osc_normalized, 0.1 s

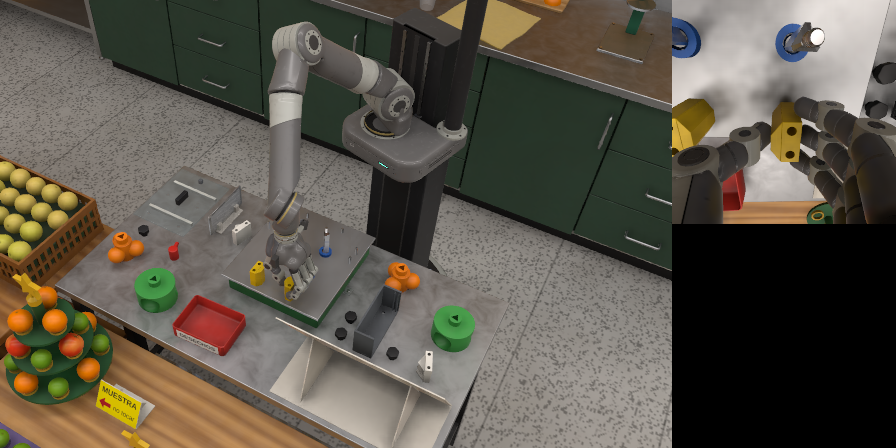R 587 145 124, -1 5 -100, -26 96 5, 23, tips 0 -23 175, 30 18 178, 0 23 179, -30 17 177. Base. Camera 1387 1015 1572, -52 -46 -72, -70 72 4

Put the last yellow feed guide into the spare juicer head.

[0.001, 0.000, -0.008, 0.000, 0.000, 0.000, 0.90, 0.000, 0.000, 0.000, 0.000, 0.000, 0.000, 0.000, 0.000, 0.000, 0.000, 0.000, 0.000, 0.000, 0.000, 0.000]
